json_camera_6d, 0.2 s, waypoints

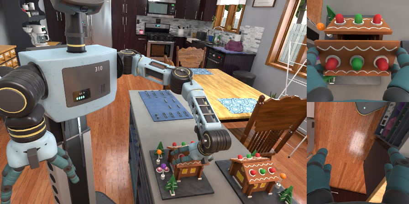R -248 181 420, -8 90 43, 84 -17 51, 112, tips 19 -66 131, 19 66 131, -19 66 131, -19 -66 131. L 157 226 778, -18 48 86, 98 -2 21, 112, tips 18 76 125, 19 -78 123, -19 -78 123, -19 76 125. Base. Camera 653, 8 -90 -43
{"right": {"position": [-0.248, 0.181, 0.420], "rotation": [-0.529, -0.406, 0.745, 0.845, -0.170, 0.507], "gripper": 0.112, "thumb": [0.019, -0.066, 0.131], "index": [0.019, 0.066, 0.131], "middle": [-0.019, 0.066, 0.131], "ring": [-0.019, -0.066, 0.131]}, "left": {"position": [0.157, 0.226, 0.778], "rotation": [-0.115, -0.875, 0.470, 0.977, -0.015, 0.211], "gripper": 0.112, "thumb": [0.018, 0.076, 0.125], "index": [0.019, -0.078, 0.123], "middle": [-0.019, -0.078, 0.123], "ring": [-0.019, 0.076, 0.125]}, "base": [0.000, 0.000, 0.000]}

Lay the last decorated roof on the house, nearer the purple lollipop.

{"right": {"position": [-0.248, 0.181, 0.420], "rotation": [-0.529, -0.406, 0.745, 0.845, -0.169, 0.508], "gripper": 0.112, "thumb": [0.019, -0.066, 0.131], "index": [0.019, 0.066, 0.131], "middle": [-0.019, 0.066, 0.131], "ring": [-0.019, -0.066, 0.131]}, "left": {"position": [0.157, 0.225, 0.781], "rotation": [-0.115, -0.875, 0.470, 0.977, -0.015, 0.211], "gripper": 0.112, "thumb": [0.018, 0.061, 0.131], "index": [0.019, -0.057, 0.131], "middle": [-0.019, -0.057, 0.132], "ring": [-0.019, 0.056, 0.132]}, "base": [0.000, 0.000, 0.000]}
